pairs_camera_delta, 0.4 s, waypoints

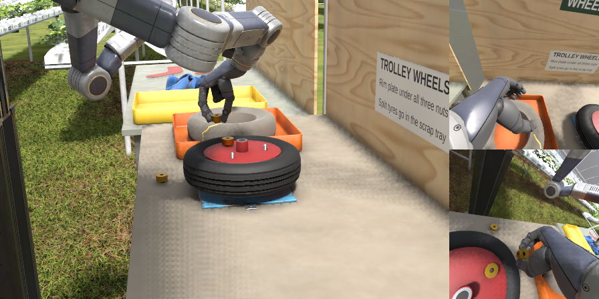R -16 -78 1333, 4 95 30, -86 -12 49, 19, tips 15 31 124, 23 65 125, 6 65 124, -10 43 56, -22 42 51. L 6 -251 1569, 32 87 -38, -92 20 -33, 65, tips 15 -7 124, 21 -87 125, 4 -87 126, -13 -87 122, -28 -89 109. Base. Camera 457, -3 -96 -29

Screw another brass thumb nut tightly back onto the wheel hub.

R: position x=+79 y=+18 z=-70 rotation rx=-0.8 ry=-11.8 rz=-3.7 grip=-15 thumb thumb_x=+3 thumb_y=+27 thumb_z=-11 index index_x=-2 index_y=-15 index_z=-5 middle middle_x=+0 middle_y=-13 middle_z=-5 ring ring_x=+0 ring_y=-1 ring_z=+0 little little_x=+1 little_y=-1 little_z=+1 | L: position x=+0 y=+0 z=+0 rotation rx=+0.1 ry=+0.0 rz=+0.0 grip=-1 thumb thumb_x=+0 thumb_y=+0 thumb_z=+0 index index_x=+0 index_y=-1 index_z=+0 middle middle_x=+0 middle_y=-1 middle_z=+0 ring ring_x=+0 ring_y=+0 ring_z=+0 | base forward=+0 left=+0 turn_left=+0.0
